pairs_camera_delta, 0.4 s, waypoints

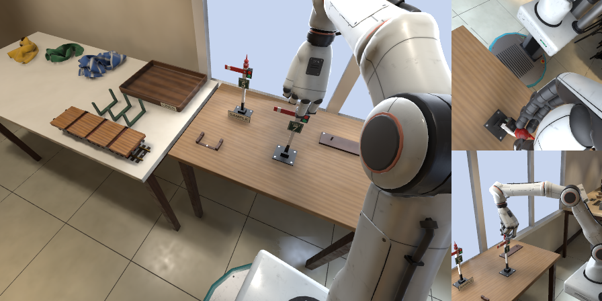R 252 -152 678, 12 22 97, -25 95 -19, 18, tips 21 47 177, 33 83 176, 9 89 179, -14 61 80, -31 59 72. Base. Camera 738, 0 -60 -80

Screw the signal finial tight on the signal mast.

position x=+2 y=-1 z=+0 rotation rx=+0.1 ry=-24.4 rz=-32.1 grip=+12 thumb thumb_x=+1 thumb_y=-6 thumb_z=+0 index index_x=+0 index_y=+9 index_z=+1 middle middle_x=+0 middle_y=+3 middle_z=-1 ring ring_x=+0 ring_y=-4 ring_z=+9 little little_x=+0 little_y=-2 little_z=+6 | base forward=+0 left=+0 turn_left=+0.0
